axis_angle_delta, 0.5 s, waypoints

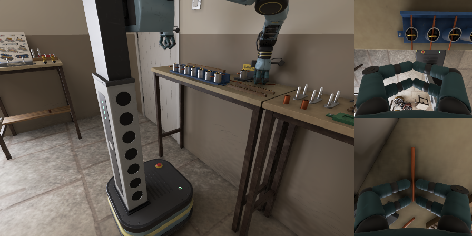R 540 -251 813, 0 0 -100, -76 -65 0, 8, tips 19 -12 109, 19 12 109, -19 12 109, -19 -12 109. L 325 265 960, 0 0 -100, 0 -100 0, 0, tips 19 6 109, 19 -7 109, -19 -7 108, -19 6 108. Base. Camera -314 -755 1063, 51 74 -43, 82 -57 -1

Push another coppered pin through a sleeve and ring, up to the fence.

right position: -0.1 0.0 0.0; rotation: -0.84 0.32 -0.43 0.1; gripper: 0.0; thumb: 0.0 0.5 -0.1; index: 0.0 -0.6 -0.1; middle: 0.0 -0.6 -0.1; ring: 0.0 0.6 -0.1
left position: 0.0 0.0 0.0; rotation: -0.25 -0.92 0.30 0.3; thumb: 0.0 0.0 -0.1; index: 0.0 0.1 -0.1; middle: 0.0 0.1 -0.1; ring: 0.0 -0.1 -0.1
base: 0.0 0.0 0.0
